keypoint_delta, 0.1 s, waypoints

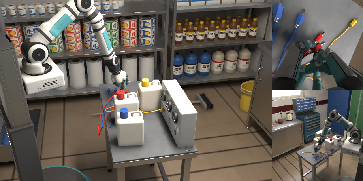R -85 1007 1818, 29 91 31, 86 -10 -50, 8, tips 0 -24 150, -15 4 116, 6 4 145, -5 2 140, 21 8 90. Base. Camera 1071, 0 49 87, 100 1 0

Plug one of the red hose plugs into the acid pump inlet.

R520460450507499496493501504t500511495i498503496m494497497r510488487l499499503 B500500500
